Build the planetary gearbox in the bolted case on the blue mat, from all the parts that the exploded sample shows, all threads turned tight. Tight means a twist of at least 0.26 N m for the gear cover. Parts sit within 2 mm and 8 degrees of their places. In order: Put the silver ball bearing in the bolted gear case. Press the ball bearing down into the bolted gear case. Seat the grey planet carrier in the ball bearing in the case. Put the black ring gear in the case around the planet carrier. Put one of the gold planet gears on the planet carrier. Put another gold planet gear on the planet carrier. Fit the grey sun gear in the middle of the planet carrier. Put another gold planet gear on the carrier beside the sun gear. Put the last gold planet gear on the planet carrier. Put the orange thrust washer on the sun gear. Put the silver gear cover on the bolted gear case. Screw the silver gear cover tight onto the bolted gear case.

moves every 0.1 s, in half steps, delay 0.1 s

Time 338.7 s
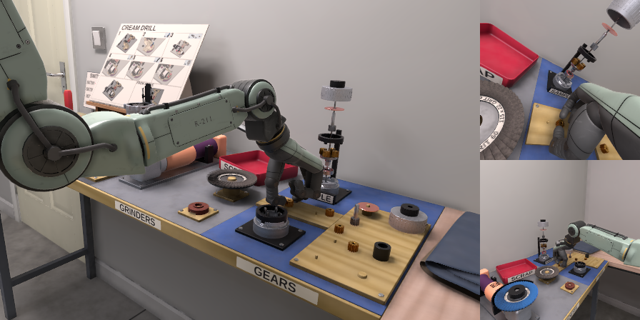C517 R530578431500600500587500549007t523538628i524574630m508552588r487549579e442528356

Rt500500501i500501501r500500501
hold
R500500500500498500500i500498500
Rt500504500i501495500
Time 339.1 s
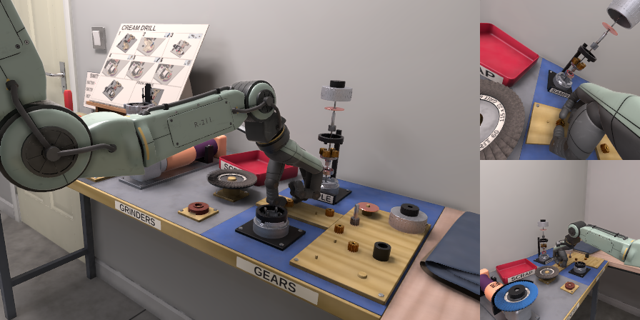C517 R530578431500600500587500549007t523537629i524575631m508552590r487549580e442528356

Rt500505500
Ri501495500
Rt500500499i500499499m500500499r500500499
Rt500501498i500498498m500500496r500500496
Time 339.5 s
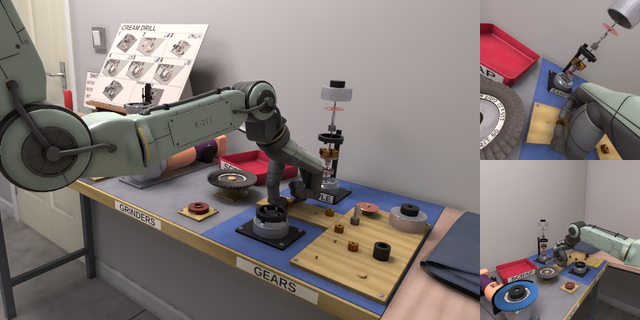C517 R530578431500600500587500550004t522539629i524572632m508553590r487549580e442528356

hold
Rt500504499i500496499m500500496r500500496
Rm500500496r500500497
Rm500500496r500500497
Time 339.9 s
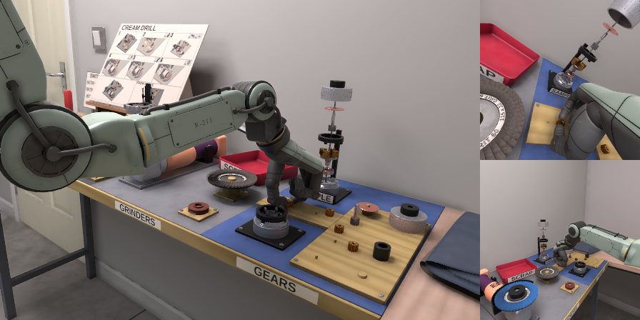C517 R530578431500600500587500550004t522539629i524571631m508553585r487549575e442528356

R500498500t501503499m500500496r500501497
R500492500
R500484500
R498472499
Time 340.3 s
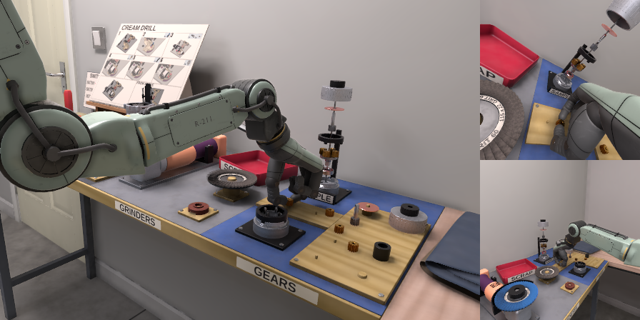C517 R530576431500600500587500550003t522539629i524571631m508553581r487550572e442528356

R497462495500496500500
R490450477500492500500
R482448452500490500500
R474464430500490500500
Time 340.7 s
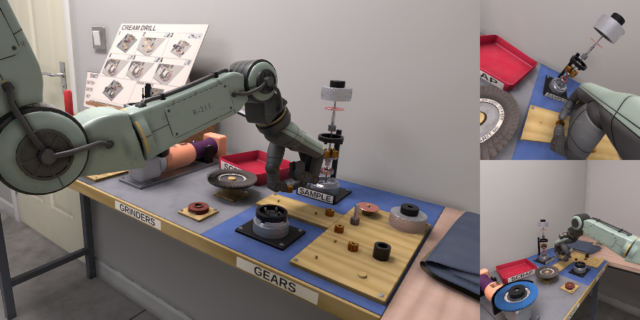C517 R528566426500600500584500554003t522539629i524571631m508553581r487550572e440529353

R469484418499490502500
R471498425499490502500
R477504443499492502500
R486508460499494502500
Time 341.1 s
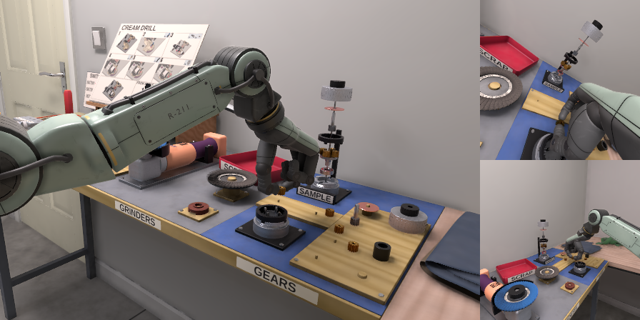C517 R522564410500600500580500560003t522539629i524571631m508553581r487550572e431532343

R492510478
R498506490
hold
hold
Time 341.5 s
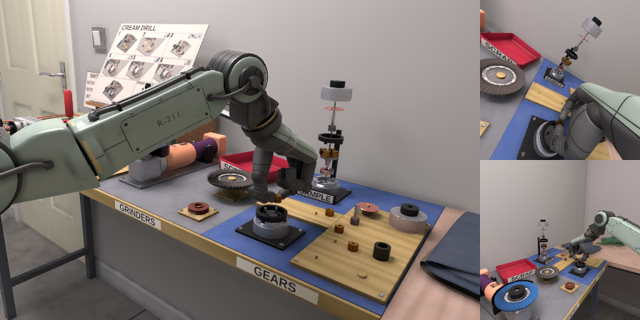C517 R521566407500600500579500561003t522539629i524571631m508553581r487550572e429532342

hold
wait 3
R498508499
R497514500500502500500
R497516500
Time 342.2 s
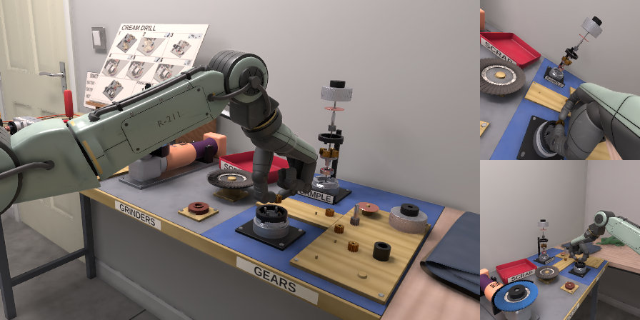C517 R520567407500600500580500561003t522539629i524571631m508553581r487550572e429532342

R498516499500502500500
R498510499
hold
hold
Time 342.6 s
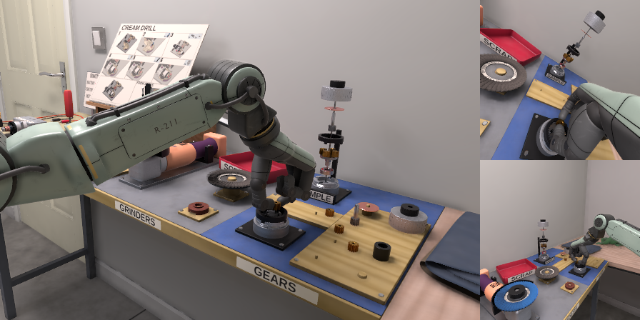C517 R520569407500600500580500559004t522539629i524571631m508553581r487550572e428532341

R500502500t500502499i500497498r500500499
Rt500501500i500499500r500500499
Rt500499500i500501500r500500501
Rr500500501
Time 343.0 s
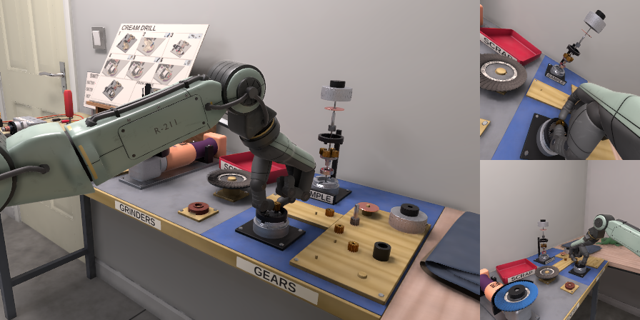C517 R520570407500600500580500559004t522539629i524571631m508553581r487550571e428532341

Rt500499500i500501500
R500500500i500502500
R500490500t500497500i499504500
R502478501500498500500t500493500i498509500m500500503r500499502
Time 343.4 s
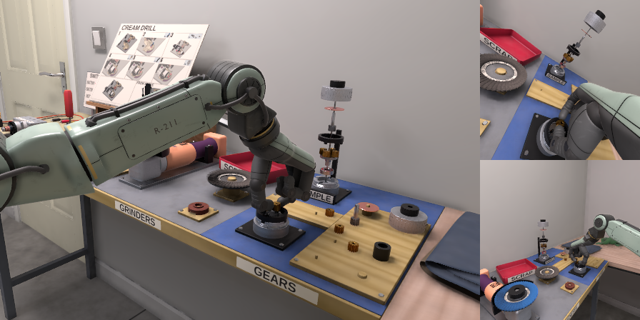C517 R520569407500600500580501559006t522538629i524573631m508553581r487550572e428532341

R519476508501490498500i499507500m500500506r500499505
R539482516500480500500t500497500m500500507r500499506
R558490524500474500500m500500505
R569496530500468500500m500500503r500500503
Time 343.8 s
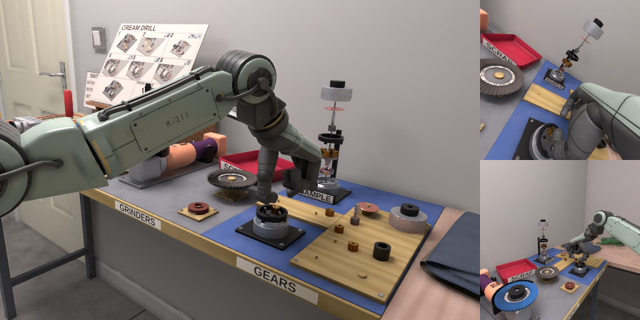C517 R526565410500600500574500568016t522532629i523580631m508552587r487548577e437530346

R571498529500466500500
R571498529500468500500
R570498528501468498500m500500501
R565500527501470498500
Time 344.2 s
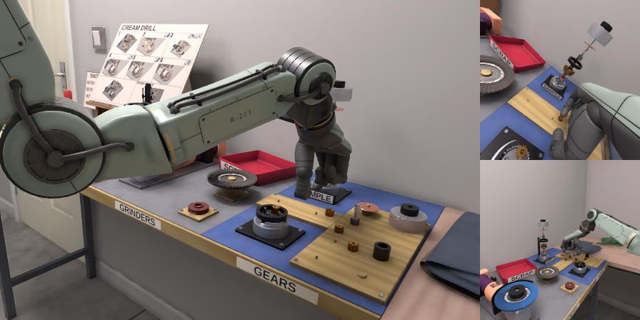C517 R542565416500600499554501584015t522532629i523581631m508552589r487548579e456524353

R552504522500476500500
R534504515500484500500
R515502507501492498500
hold
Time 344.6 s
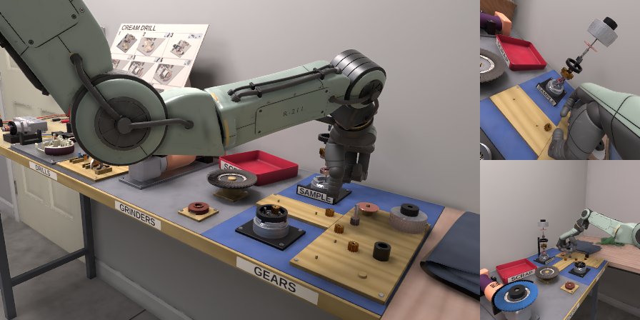C517 R552566421499600499540501592015t522532629i523581631m508552590r487548579e467518356

hold
hold
hold
hold
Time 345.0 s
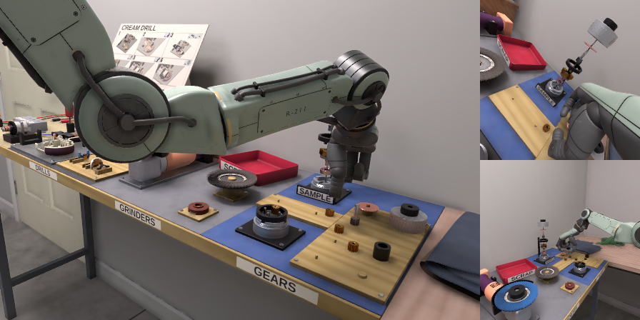C517 R552565421500600500539500592015t522532629i523581631m508552590r487548579e466518356

hold
hold
R493516502500512500500t500504500i500496500
R486534504500522500500t500505500i501495500
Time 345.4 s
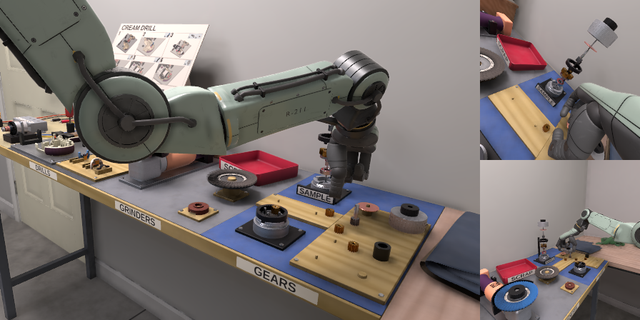C517 R551567421500600500543500590015t522533629i523580631m508552590r487548579e465519356

R486546504500526500500
R493546502500524500500
R497540500500516500500t500499499i500498499
R500526500t500498500i500499500
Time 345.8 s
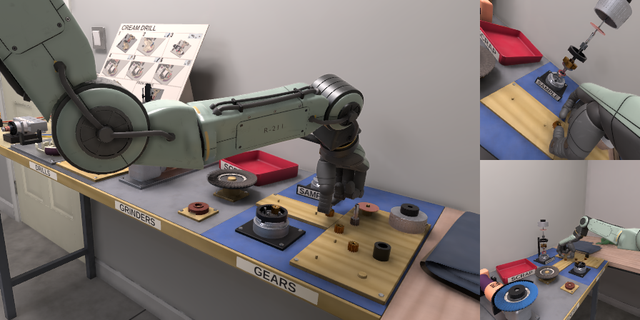C517 R550576421499600500557500582008t522537629i524576631m508552590r487548579e460521356

R500514500t500501500
Rt500501499i500497499m500500499
Rt500501500i500500499m499500500
Rt500501500i500501500
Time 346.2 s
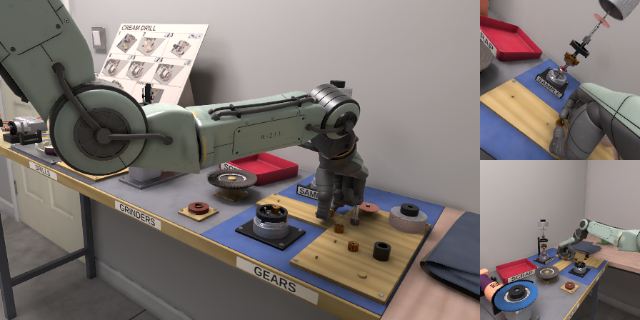C517 R550578421500600500557500582007t522537628i524573630m508552589r487548579e460522356

Rm500500501
Ri500499500
Rt500504500i500495500
Rt500505500
Ri501495500
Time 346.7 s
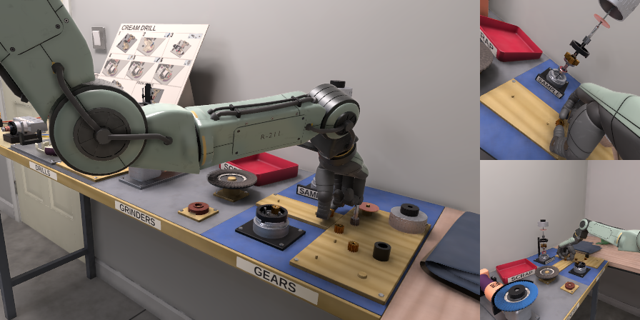C517 R550578421500600500557500582004t522539629i524572631m508552590r487548579e459522356

Rt500500499i500499499m500500499
Rt500501498i500498498m500500497r500500497
Ri500498498m500499496r500500496
Rt501503499i501497499m500500496
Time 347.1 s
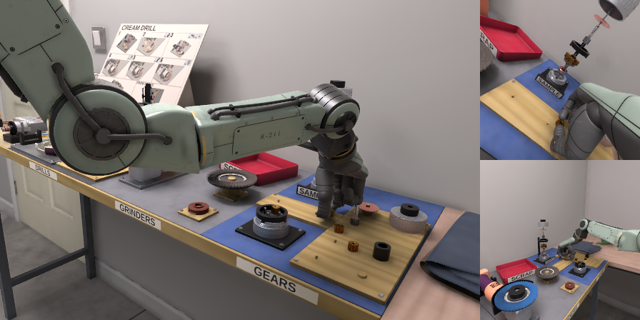C517 R550578421500600500557500582004t522539628i524572630m508552587r487548577e459522356

Rm500500496r500500497
Rm500500496r500500497
Rm500500496r500501497
R500492500r500501497
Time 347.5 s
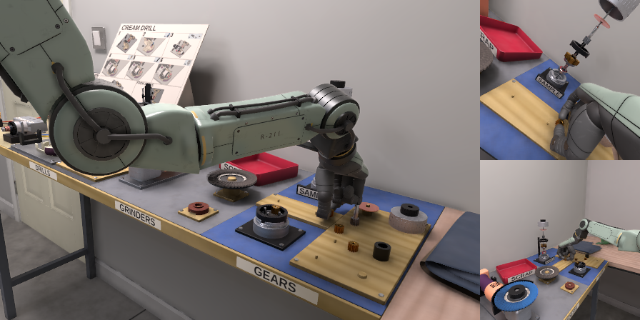C517 R550578421500600500557500582003t522539628i525571630m508552582r487549573e459522356

R500484500
R498472499
R493462497500498500500
R475450490
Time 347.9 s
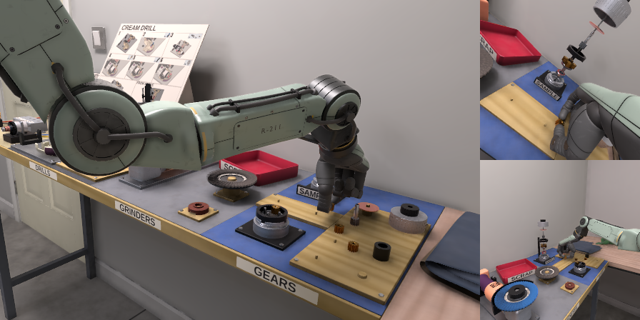C517 R549572421500600500557500582003t523539629i525571630m508552581r487549571e459522355

R454448481500496500500
R430462472m500501499r500501500
R412484462499496502500
R406496460499494502500
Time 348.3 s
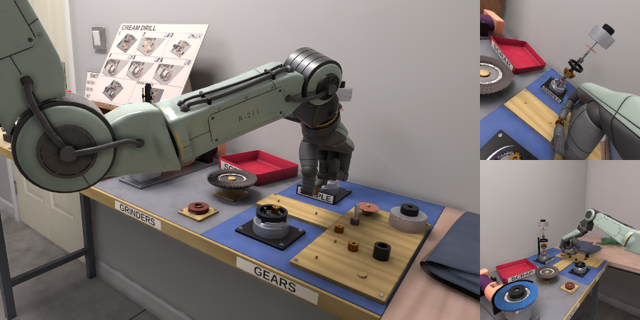C517 R535564415501600500555500584004t523539629i525571630m508553580r487550571e447527350

R411502464
R427504469500496503500
R445506476
R464508484
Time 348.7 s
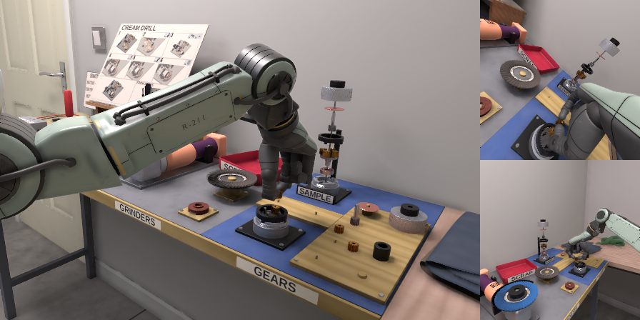C517 R518564408501600500553499585004t523539629i525571630m508553580r487550571e433531342

R478510492499498502500
R490506497
hold
hold
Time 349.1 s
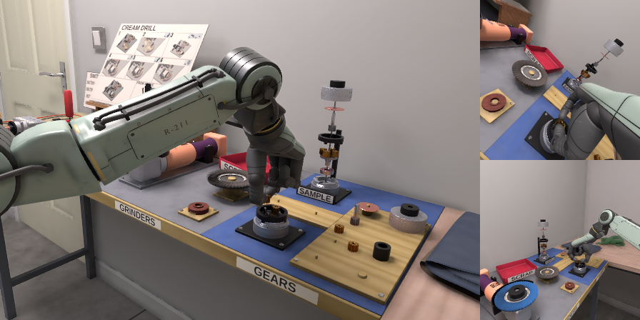C517 R516566407500600500552500586004t523539629i525571630m508553580r487550571e430532341

hold
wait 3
R498506499
R498512496500498500500
R500516497
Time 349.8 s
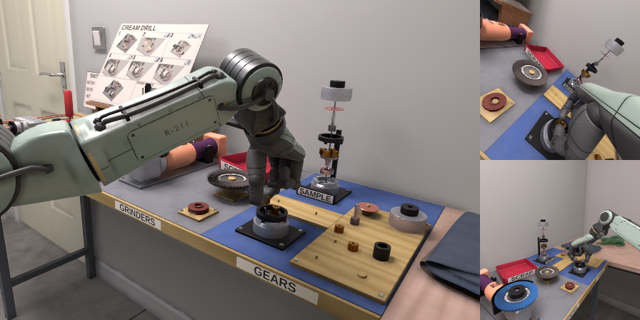C517 R515567406500600500551500586004t523539629i525571630m508553580r487550571e430532341

R500514500
hold
hold
hold
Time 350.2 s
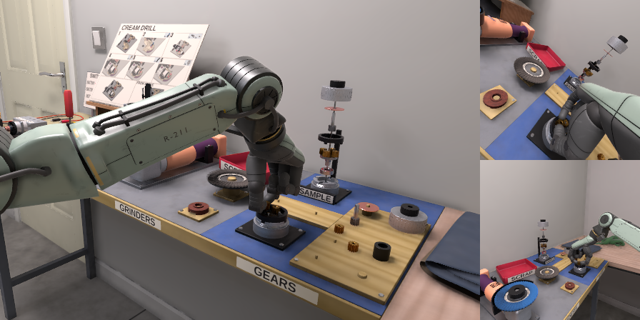C517 R515569406500600500551500586004t523539629i525571630m508553580r487550571e430532341

R500502500t500501499i500499499
Rt499500500i500499500
Rt500499500i500501500
hold
Rt501499500i500502500
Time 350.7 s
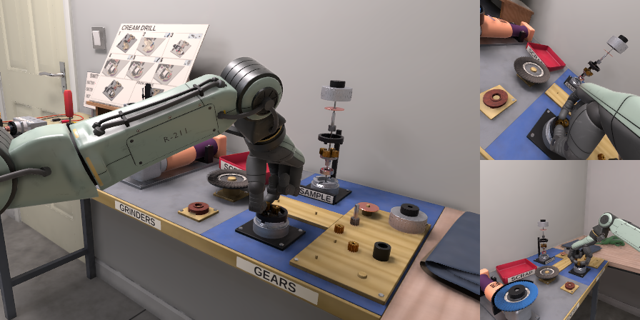C517 R515569406500600500551500586005t522538629i524572631m508553580r487550571e430532341

R498498499t500498500
R498488499t500495500i499504500
R503480500t500497500i499505500m500499504r500499504
R520478504500494500500m500499506r500499506
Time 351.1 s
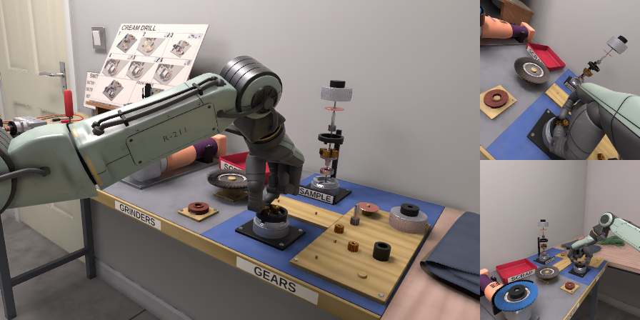C517 R515567406500600500551500586010t522535629i524575631m508553580r487550571e430532341

R541482507500488500500m500500507r500499506
R565490512500484500500m500500505r500499504
R582496513500480500500m500500504r500499503
R591498512500476500500
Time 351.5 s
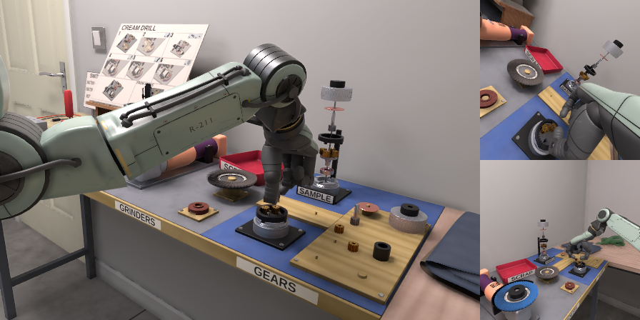C517 R526564408500600500542500591012t523535629i524578631m508552588r487549578e445529346

R592498513500476500500
R590498513500478500500
R587498514501478498500
R580500513501480498500
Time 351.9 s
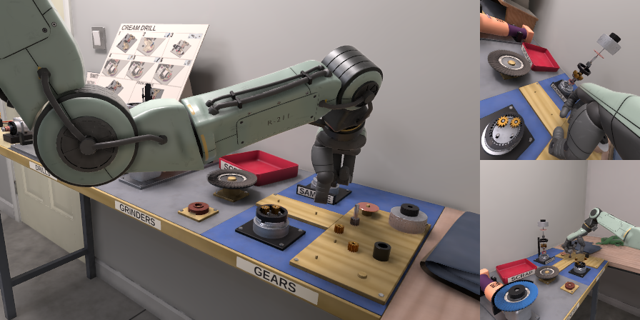C517 R546564411499600500525501597012t523535629i523578631m508552589r487548580e467518352

R571500511501482498500
R555504508501486498500
R537506505500490497500
R520506504500494497500
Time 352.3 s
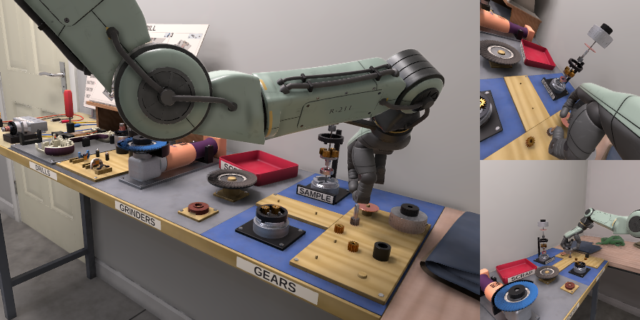C517 R561565413499600500512500599012t523535629i523578631m508552589r487548580e482508356

hold
R500500500500500500500
hold
hold
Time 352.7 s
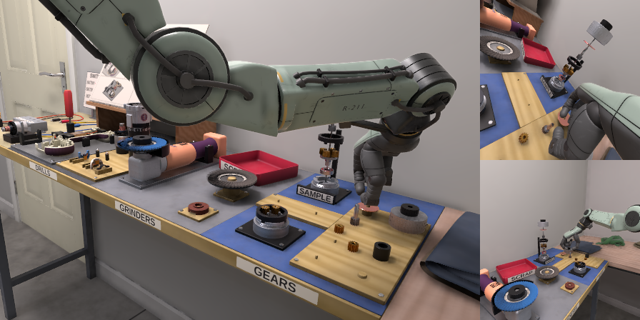C517 R563565414500600500510500599012t523535629i523578631m508552589r487548580e483506356

hold
hold
R494512498500504500500t500502500i500498500
R488526496500510500500t500503500
R488536496500512500500t500502499i500497499m500500499r500500499
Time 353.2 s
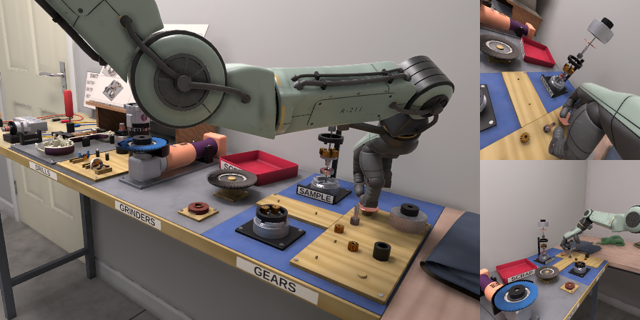C517 R561568413500600500514500599009t523536629i524577631m508552589r487548580e481508355

R494536498500510500500t499500500i500499500m500501500r500501500
R497530500500506500500t499502500i500497500r500500501
R500520500t500501499i500497499r500500499
R500510500t500499500i500499500r500499500
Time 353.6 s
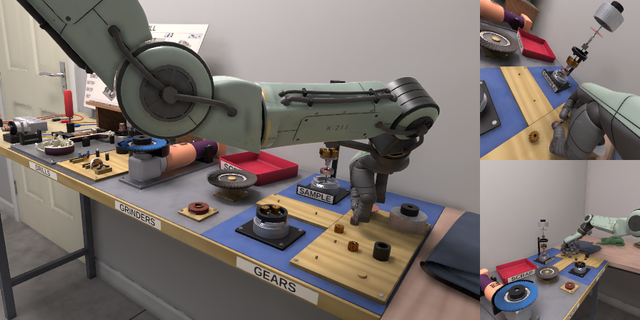C517 R560575413499600500519500598007t522538628i524574630m508553589r487548580e479510355

Rt500502500i500499500
Rt500501500i500497499m500500499r500500499
Rt500500501i500499500m500499500r500501500
Rt500502500i500498500
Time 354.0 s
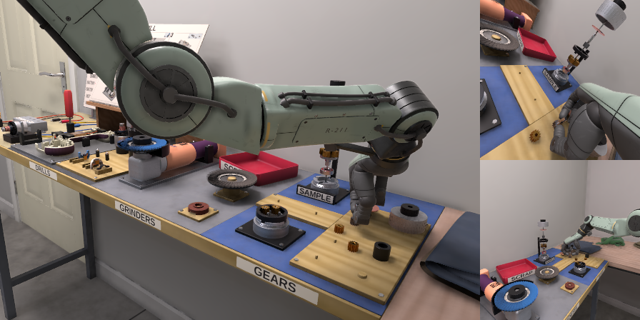C517 R560575413500600500519500598005t522538628i524572630m508552589r487549579e479510355

Rt500504501i500496501r500500501
Rt500504500
Rt500504500i500495500
Rt500504500i501495500
Ri501495500
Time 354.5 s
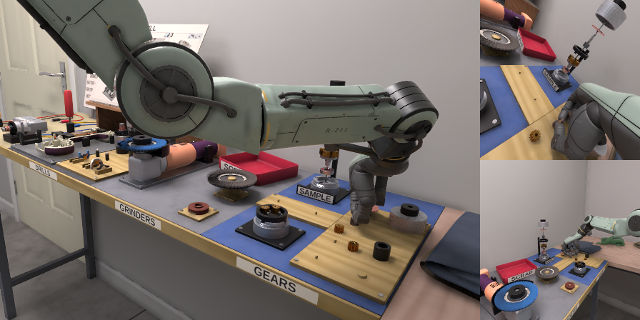C517 R560575413500600500519500598000t522543629i524568631m508552589r487548580e479510355

Rt500500499i500499499
Rt501502498i501498498m500500498r500500498
Rt501505496i501496496m500499496r500500496
Rt501505497
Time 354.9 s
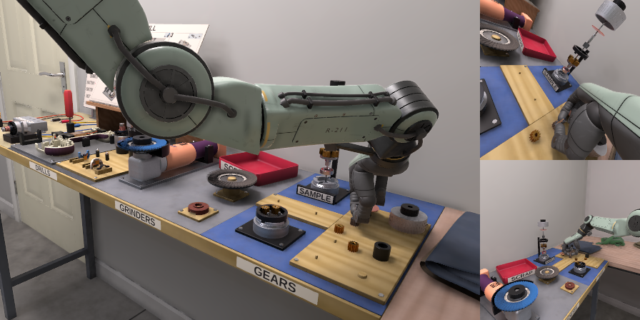C517 R560575413500600500519500598000t522543628i525567631m508552588r487548579e479510355

Rt501505498i501494498m500500496r500500496
Rm500500496r500500497
R500498500m500500496r500500497
R500488500m500500496r500501497
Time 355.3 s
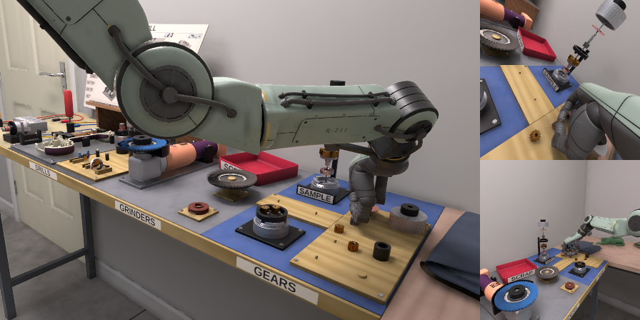C517 R560575413500600500519500598000t522544628i526565631m508552583r487549574e479510355

R500480500t501505498m500500496r500501497
R498484499
Rm500501497r500501497
hold
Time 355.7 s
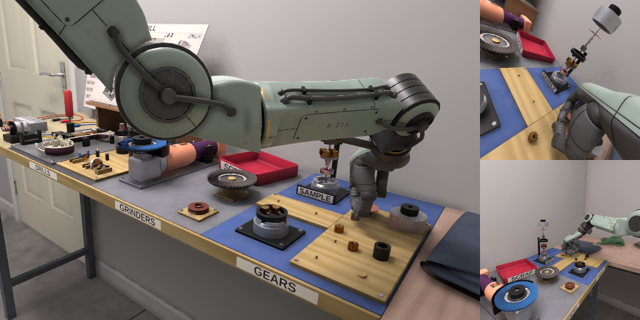C517 R560572413500600500519500598000t522544628i526565631m508551579r487550571e478510355

hold
R499480502501504498500m500502498r500501498
R493460499501506498500
R472456493503508500500
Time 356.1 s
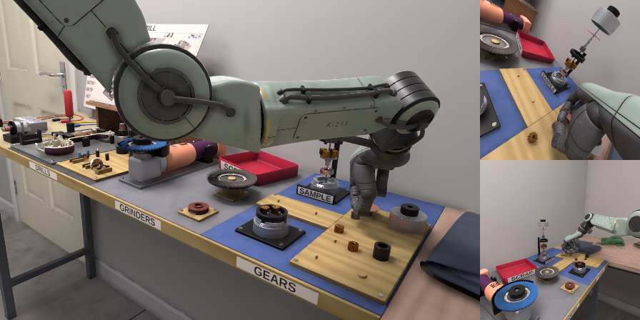C517 R560569413501600501521499598000t522544628i526565631m508554576r487551568e477512354

R453462488503512500500
R441468483503514500500
R427482482504514501500
R414496479506516499500
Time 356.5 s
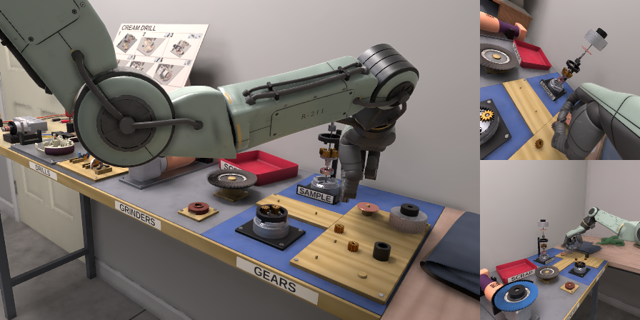C517 R550561410502600503529497596000t522544628i526565631m508554576r487551567e462521350

R404502476506518499500
R399502475506518499500
R411506477504518501500
R427510482503514500500
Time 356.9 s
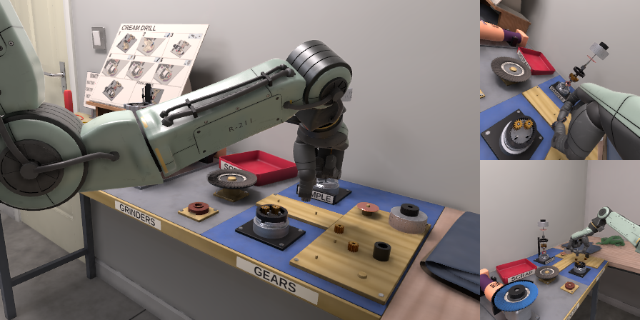C517 R529561405504600507542492590000t522544628i526565631m508554576r487551567e439530342

R453514488503510500500
R477518494502506501500
R491512498
R497504500
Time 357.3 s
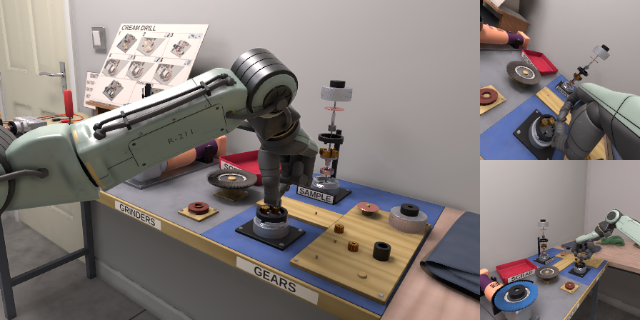C517 R520564403505600509548490587000t522544628i526565631m508554576r487551567e430532339

hold
hold
hold
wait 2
R497508503500492500500
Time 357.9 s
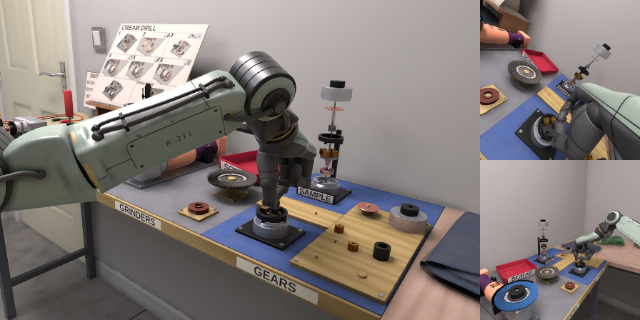C517 R520564403504600508548491587000t522544628i526565631m508554576r487551567e430532339

R495514506500484500500
R496518505500488500500
R500518500500494500500
hold
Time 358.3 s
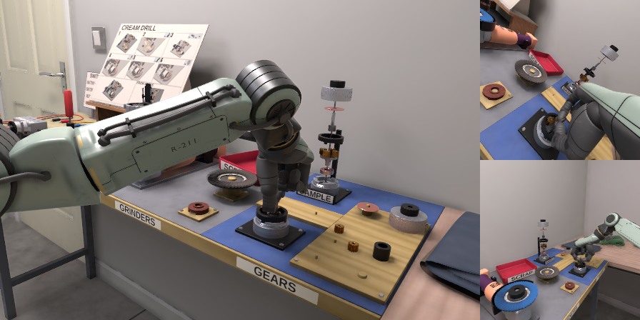C517 R519568404503600509541491591000t522544628i526565631m508554576r487551567e431532340

R500502500
hold
hold
R502500501t502505499i500495497r500501500
R502500504
